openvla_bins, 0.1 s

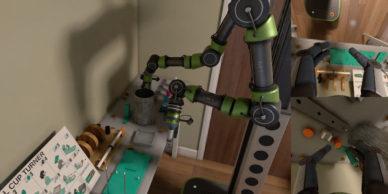R -7 -13 1627, -16 97 20, 34 25 -91, 41, tips 0 -29 145, 12 28 147, -12 28 147. L 117 192 1128, -2 85 53, -30 50 -81, 47, tips 0 33 145, 12 -31 147, -12 -31 147. Base. Camera 1751, 2 -85 -53

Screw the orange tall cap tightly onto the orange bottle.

121 133 126 139 110 110 83 128 128 128 128 128 128 128 128 128 128 128 128 128 128 128 96 128 128 128 128 128 128 128 128 128 128 128 128
